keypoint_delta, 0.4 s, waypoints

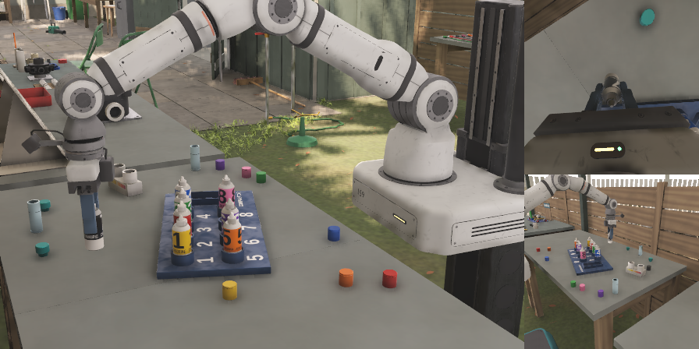R -300 448 1079, 1 100 0, -10 0 99, 31. Base. Camera 1383, 0 32 95, 100 1 0

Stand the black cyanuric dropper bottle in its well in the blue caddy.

R560431541499500503500501494
